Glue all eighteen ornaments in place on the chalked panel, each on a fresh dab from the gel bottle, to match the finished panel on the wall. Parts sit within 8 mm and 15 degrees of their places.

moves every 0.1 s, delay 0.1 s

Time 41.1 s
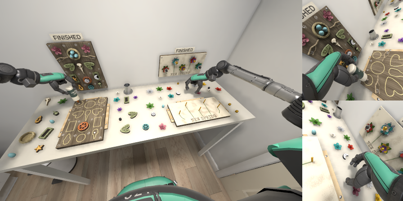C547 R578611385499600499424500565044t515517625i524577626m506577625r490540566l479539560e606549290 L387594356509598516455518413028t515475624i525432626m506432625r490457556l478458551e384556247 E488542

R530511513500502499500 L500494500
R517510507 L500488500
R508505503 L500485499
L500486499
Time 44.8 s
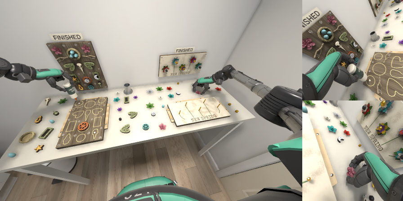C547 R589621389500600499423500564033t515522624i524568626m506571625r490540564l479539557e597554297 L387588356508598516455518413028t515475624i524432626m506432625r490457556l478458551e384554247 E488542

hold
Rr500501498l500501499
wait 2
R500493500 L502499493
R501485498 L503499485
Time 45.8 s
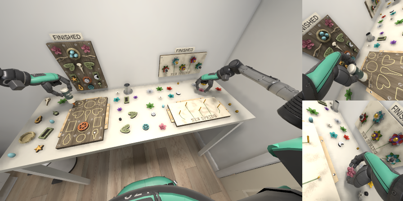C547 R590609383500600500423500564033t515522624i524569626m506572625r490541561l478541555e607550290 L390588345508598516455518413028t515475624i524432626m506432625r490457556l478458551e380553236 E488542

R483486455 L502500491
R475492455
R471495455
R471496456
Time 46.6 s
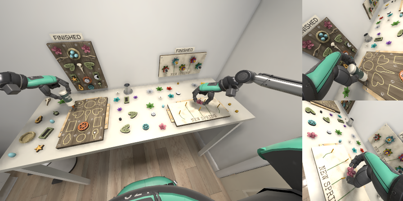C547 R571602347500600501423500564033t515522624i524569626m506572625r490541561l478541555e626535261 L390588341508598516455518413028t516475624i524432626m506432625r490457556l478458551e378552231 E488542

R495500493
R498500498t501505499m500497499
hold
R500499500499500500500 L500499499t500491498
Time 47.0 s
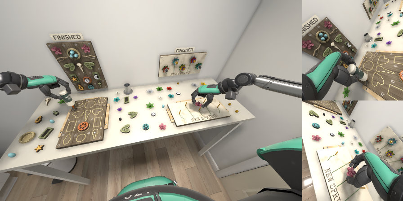C547 R569602344500600500423500564033t515522624i524569626m506571625r490541561l478541555e626533258 L390588341508598516455518413028t516475624i524432626m506432625r490457556l478458551e378552231 E488542

hold
hold
R500500500
B502506505
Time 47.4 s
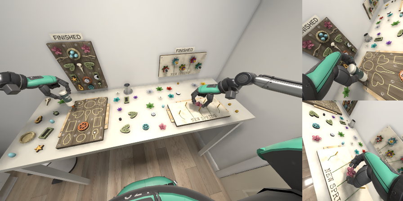C547 R569602344500600499423500564033t515522624i524569626m506571625r490541561l478541555e626533259 L390588341508598516455518413028t516475624i524432626m506432625r490457556l478458551e378552230 E488542

B505516513
B509527522
B512536531
B514546539
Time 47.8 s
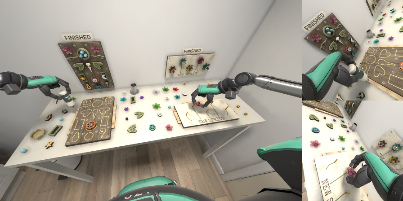C547 R568602344499600500423500564033t515522624i524569626m506571625r490541561l478541555e627533257 L390587341507598516455518413028t516475624i524432626m506432625r490457556l478458551e378552232 E488542

B516553544
B517558548
B518561551
B518562553
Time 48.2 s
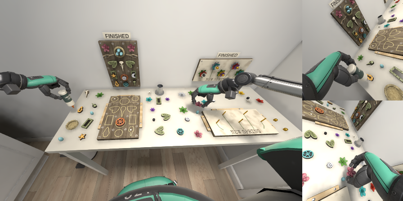C547 R569602344500600499423500564033t515522624i524569626m506571625r490541561l478541555e630533255 L390588341508598516455518413028t516475624i524432626m506432625r490457556l478458551e381552232 E488542

B518561552
B517558549
B516554545
B514547540
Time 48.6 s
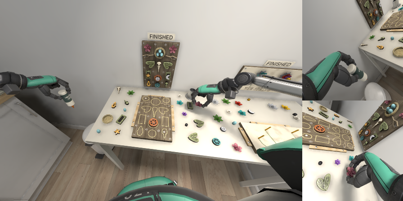C547 R569602344500600499423501564033t515522624i524569626m506571625r490541561l478541555e631533256 L391588341508598516455518413028t516475624i524432626m506432625r490457556l478458551e382552232 E488542

B512538533
B509528524
B506518515
hold
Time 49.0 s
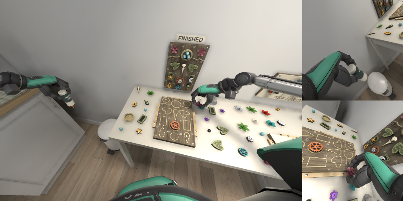C547 R569602344501600499423501564033t515522624i524569626m506571625r490541561l478541555e629533258 L391589341509598516455518413028t516475624i524432626m506432625r490457556l478458551e380552231 E488542

hold
hold
hold
hold
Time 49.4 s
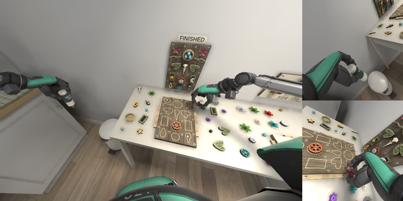C547 R568602344500600499423500564033t515522624i524569626m506571625r490541561l478541555e625533259 L390588341508598516455518413028t516475624i524432626m506432625r490457556l478458551e377552231 E488542

hold
R494499503500499500500
R488500507500498500500
R476500513500497500500
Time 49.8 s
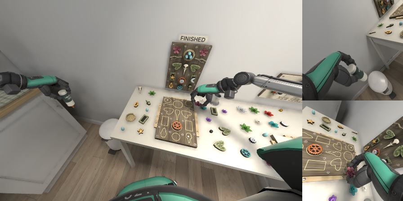C547 R567602345500600499423500563033t515522624i524569626m506571625r490541561l478541555e626534259 L390588341508598516455518413028t516475624i524432626m506432625r490457556l478458551e378552231 E488542

R466500519500496500500
R459500523501495500500
R455502525501494500500
R455506524501494500500
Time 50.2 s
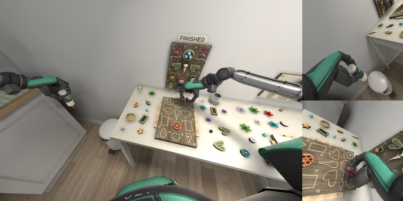C547 R551602353500600500419500558033t515522624i524569626m506571625r490541561l478541555e621542271 L390588341508598516455518413028t516475624i524432626m506432625r490457556l478458551e378552230 E488542

R457510523501494500500
R461515522501494500500
R467519519501495500500
R477517512501497500500
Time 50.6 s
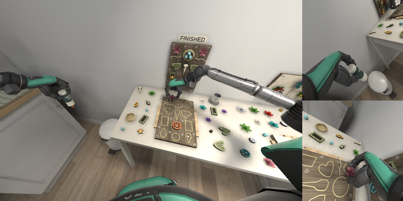C547 R533608363500600499414500550033t515522624i524569626m506571625r490541561l478541555e609552287 L390588341508598516455518413028t516475624i524432626m506432625r490457556l478458551e378552230 E488542

R486512507501498500500e488504510
R494506503
hold
hold
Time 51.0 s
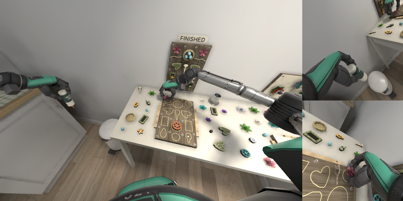C547 R528612366500600500412500548033t515522624i524569626m506571625r490541561l478541555e602555292 L390588341508598516455518413028t516475624i524432626m506432625r490457556l478458551e378552230 E488542

hold
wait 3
R501499499
hold
hold
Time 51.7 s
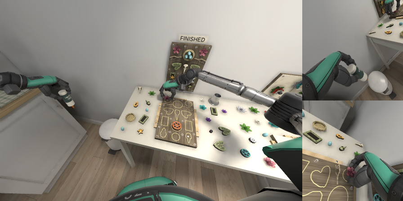C547 R528612366500600500412500548033t515522624i524569626m506571625r490541561l478541555e603555292 L390588341508598516455518413028t516475624i524432626m506432625r490457556l478458551e378552230 E488542

hold
R504501499500499500500
R507503499500498500500
R505505499500498500500
R501506499
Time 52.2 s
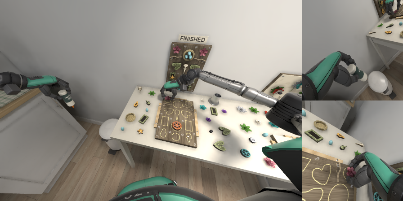C547 R530613366500600500412500547033t515522624i524569626m506571625r490541561l478541555e603555291 L390588341508598516455518413028t516475624i524432626m506432625r490457556l478458551e378552230 E488542

R500505500
R500504500t499504500m500498500
R500503500t500501500i500499500m500499500
Rt500499500i500501500m500501500
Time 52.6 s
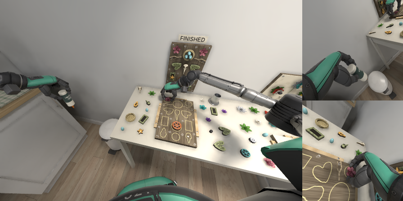C547 R530616366500600500411500546033t515522624i524568626m506571625r490541561l478541555e603556291 L390588341508598516455518413028t516475624i524432626m506432625r490457556l478458551e378552230 E488542

Ri500502500m500502500
Rt500498500i500502500m500502500
Rt500498500i500503500m500503500
Ri500505500m500501500r500500502l500500501
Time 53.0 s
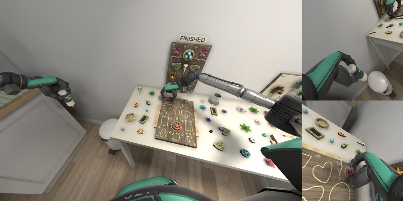C547 R530616366500600500411500546037t515520624i524571626m506573626r490541561l478541555e603556291 L390588341508598516455518413028t516475624i524432626m506432625r490457556l478458551e378552230 E488542

Ri500504500m500501500l500499502
Rr500499503l501499503
Rr500500502l501499503
Rr500500502
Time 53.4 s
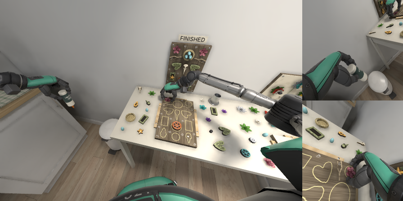C547 R530616366500600500411500546041t515519624i524575626m506575626r490540564l479539558e603556291 L390588341508598516455518413028t516475624i524432626m506432625r490457556l478458551e378552230 E488542

Rr500500502
hold
R500498499 Lt499491498i498505498m500503499
R500492499
R499486500500502500500t500503500i500496500m500497500
R495486500500507500500t500502500i500498500m500498500
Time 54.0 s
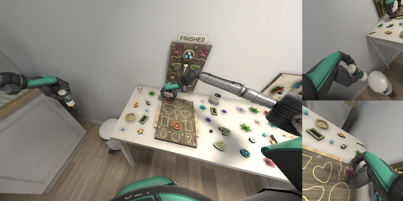C547 R530614366500600500411500546041t515519624i524575626m506575626r490540566l479539559e603556291 L390588341508598516455518413028t514475624i523432625m506431625r490457556l478458551e378552230 E488542

R491489499500513500500t500505499i499497499m500497499r500500498l500500498
R489494498499517500500t500503500i500497500m500497500r500500501l500500501
R489498498499518499500t500503500i500497500m500498500r499500500l500500499
R489500498500518499500t500500501i500499500r500500501l500500501
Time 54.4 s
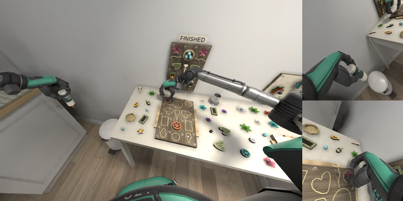C547 R526610365500600500423500563032t515523624i524571625m506571625r490540565l479539559e604554291 L390588341508598516455518413028t514475624i523432625m506431625r490457556l478458551e378552231 E488542

R488500498500518500500t500502500i500499500m500498500
R487499498500519500500t499500500i500501500m500499500
R488499498500519500500t500500499 Lt502491498
R489500499500518500500t500499500m500501500
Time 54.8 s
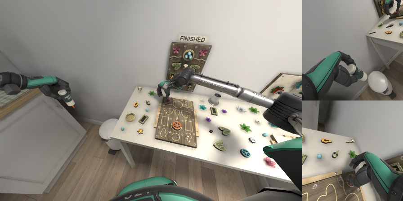C547 R521610364501600500443501582030t515524624i524570625m506569625r490540566l479539560e602555292 L390588341508598516455518413028t514475624i523432625m506431625r490457556l478458551e378552231 E488542

R488500499500518500500
R488500498500519500500i500499500e487504509
R488500498500519499500
R488499499500518499500
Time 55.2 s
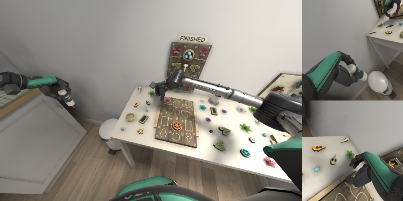C547 R515610364500600500468500595032t515523624i524570625m506570625r490540566l479539560e597558295 L390588341508598516455518413028t515475624i523432625m506431625r490457556l478458551e378552230 E488542

R488499499500518500500
R488500498500518500500
R488500498500518499500
R488499499500518499500
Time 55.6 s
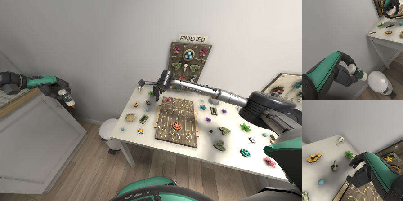C547 R510610363500600499495501600031t515523624i524569625m506570625r490540566l479539560e590561299 L390588341508598516455518413028t515475624i523432625m506431625r490457556l478458551e378552230 E488542

R488500499500518500500
R489501498500518500500
R489502498500518499500
R489502498500518499500e474503507
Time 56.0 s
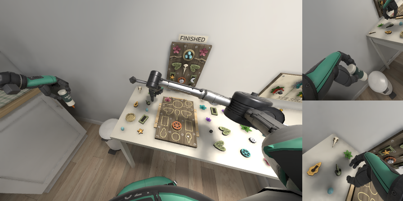C547 R505610362500600499523501597031t515523624i524569625m506570625r490540566l479539560e579564302 L390588341508598516455518413028t515475624i523432625m506431625r490457556l478458551e378552230 E488542

R490504499500518500500e475502506
R490505499500518500500
R490507498500518499500
R491507499500518499500
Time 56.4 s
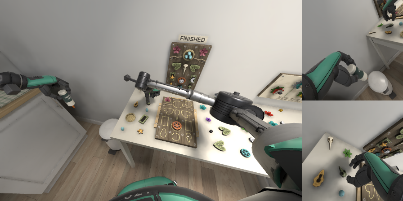C547 R500612362500600499549501587031t515523624i524569625m506570625r490540566l479539560e568566305 L390588341508598516455518413028t515475624i523432625m506431625r490457556l478458551e378552231 E488542

R492506499500516500500
R495504499500511500500
R497503499500507500500
hold
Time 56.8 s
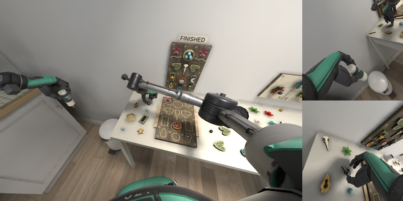C547 R498615361500600499566501575031t515523624i524569625m506570625r490540566l479539560e559568305 L390588341508598516455518413028t515475624i523432625m506431625r490457556l478458551e378552230 E488542

R500500500501501500500
hold
R500499500500500500500
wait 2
Lt500491498i500504499m500504499
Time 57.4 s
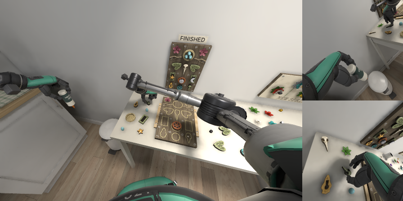C547 R497615362500600500568500574031t515523624i524569625m506570625r490540566l479539560e557568305 L390588341508598516455518413028t515475624i523432625m506431625r490457556l478458551e378552230 E488542

hold
R500500500
R501502500500497500500
R501504500500495500500
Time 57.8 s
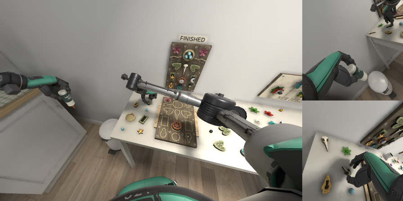C547 R497615362500600500567500574031t515523624i524569625m506570625r490540566l479539560e557568305 L390588341508598516455518413028t515475624i524432625m506431625r490457556l478458551e378552230 E488542

R501505500500496500500
R501505500
R501505500
R501506500
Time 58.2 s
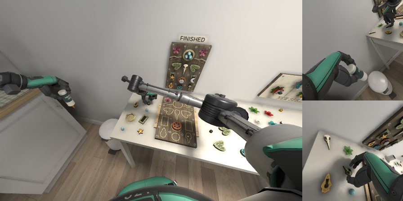C547 R498618362500600500563500577031t515523624i524569625m506570625r490540566l479539560e559569304 L390588341508598516455518413028t515475624i524432625m506431625r490457556l478458551e378552230 E488542

R500506500
R500505500
R500505500
R500505500
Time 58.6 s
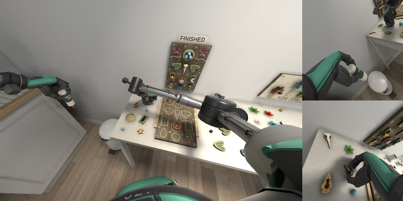C547 R498620362500600500564500577031t515523624i524569625m506570625r490540566l479539560e558569304 L390588341508598516455518413028t515475624i524432625m506431625r490457556l478458551e378552230 E488542

R500505500
R500500500i500501500
R500499499
hold
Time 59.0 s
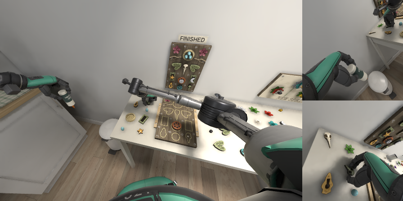C547 R497621362500600500563500577031t515523624i524570625m506570625r490540566l479539560e558570304 L390588341508598516455518413028t515475624i524432625m506431625r490457556l478458551e378552231 E488542

R501500500
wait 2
Rt500502500i500499500m500498500
Rt500505500i500495500m500495500
hold
